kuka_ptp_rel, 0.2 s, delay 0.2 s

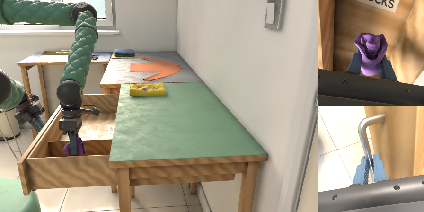R joints 72 42 -124 141 19 -85 24, 424 -127 692, 44 0 -90, 90 2 44, 12. L joints 90 -10 -118 84 91 -53 97, 615 -359 724, 1 -14 -99, 4 -99 14, 31. Torso joints 642. Base. Camera 856 -1258 1220, 7 93 -35, 100 -7 0

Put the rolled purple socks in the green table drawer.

R: GRIP(0.4)
L: PTP_REL {A1 -0.90, A2 -0.04, A3 -0.87, A4 -0.30, A5 -1.09, A6 0.26, A7 0.33}
L: GRIP(30.2)
